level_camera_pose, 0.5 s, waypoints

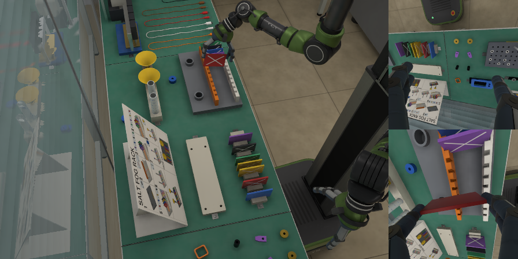R 96 1120 1150, -20 96 -18, 97 22 11, 101, tips 0 -57 146, 12 54 147, -12 69 147. L 354 928 343, -18 96 22, 5 23 -97, 126, tips 0 75 145, 12 -74 147, -12 -74 147. Base. Camera 1299, 0 83 56, 100 0 0
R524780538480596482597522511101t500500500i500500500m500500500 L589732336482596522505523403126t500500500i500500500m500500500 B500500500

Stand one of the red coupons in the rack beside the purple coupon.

R526791559495598481600506508086t500515501i500477500
